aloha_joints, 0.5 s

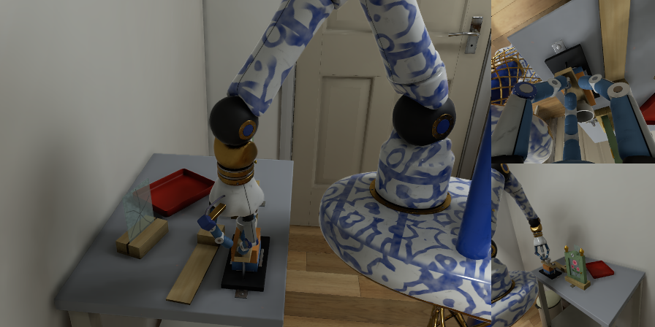R joints -45 23 6 119 -13 43 97, 324 269 97, 4 -13 -99, 80 -58 11, 19, tips 0 -18 147, 15 8 146, -17 6 147. Torso joints 525. Base. Camera 29 888 608, 37 -81 -46, -91 -41 0
[-0.783, 0.408, 0.105, 2.077, -0.235, 0.746, 1.695, 0.13, 0.000, -0.018, 0.147, 0.015, 0.008, 0.146, -0.017, 0.006, 0.147, 0.525, 0.000, 0.000, 0.000]

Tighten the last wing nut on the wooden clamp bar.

[-0.690, 0.352, 0.218, 2.059, -0.258, 0.839, 1.214, 0.12, 0.000, -0.017, 0.146, 0.014, 0.009, 0.146, -0.015, 0.007, 0.147, 0.525, 0.000, 0.000, 0.000]
